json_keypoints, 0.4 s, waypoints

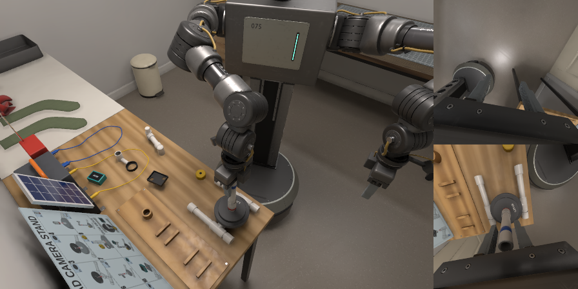R 602 -10 943, 0 -1 -100, -92 40 0, 36. L 480 374 944, 0 0 -100, 95 -31 0, 60. Base. Camera 1012 90 1587, -64 -23 -73, -31 95 -2
{"right": {"points": [602.0, -8.2, 1062.7, 627.5, -20.7, 942.9, 576.6, 1.5, 942.6]}, "left": {"points": [480.1, 373.7, 1063.5, 518.1, 361.5, 943.5, 441.8, 386.3, 943.6]}, "base": [0.0, 0.0, 0.000]}

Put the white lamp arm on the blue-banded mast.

{"right": {"points": [599.5, -17.4, 1149.7, 624.8, -30.8, 1029.9, 573.9, -8.6, 1029.5]}, "left": {"points": [479.8, 373.8, 1063.6, 517.9, 361.6, 943.6, 441.6, 386.3, 943.7]}, "base": [-0.1, 0.0, 0.000]}
